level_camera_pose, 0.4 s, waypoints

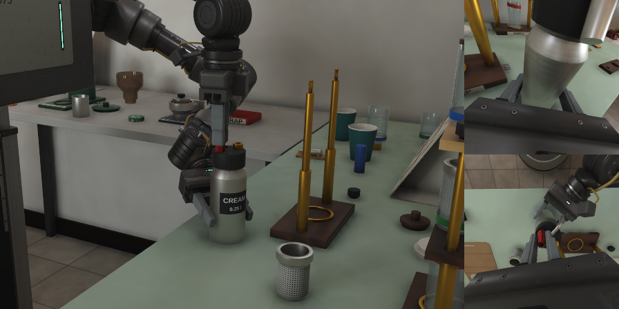R -15 257 957, -1 100 0, 23 0 97, 17. L 3 408 960, 40 34 -85, -90 0 -43, 66. Camera 454, 1 29 96, 100 -2 0
R496564489499600500523500597017 L501602490540534415410500457066

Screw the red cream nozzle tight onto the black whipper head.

R496564489499600500523500597031 L501602490540535415410499457100
